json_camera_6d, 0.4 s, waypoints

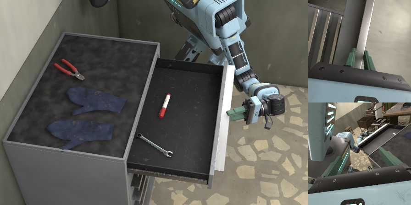R -176 -556 1944, 80 58 -17, -59 69 -42, 110. L 300 53 1800, -95 22 -21, 0 -70 -71, 24. Camera 1382, -1 -70 -71
{"right": {"position": [-0.176, -0.556, 1.944], "rotation": [0.126, -0.438, -0.890, -0.590, 0.688, -0.422], "gripper": 0.110}, "left": {"position": [0.300, 0.053, 1.800], "rotation": [0.306, 0.676, -0.670, -0.002, -0.703, -0.711], "gripper": 0.024}}

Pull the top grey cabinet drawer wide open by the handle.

{"right": {"position": [-0.175, -0.556, 1.944], "rotation": [0.126, -0.438, -0.890, -0.590, 0.688, -0.422], "gripper": 0.110}, "left": {"position": [0.338, 0.058, 1.792], "rotation": [0.323, 0.675, -0.663, -0.008, -0.699, -0.716], "gripper": 0.000}}
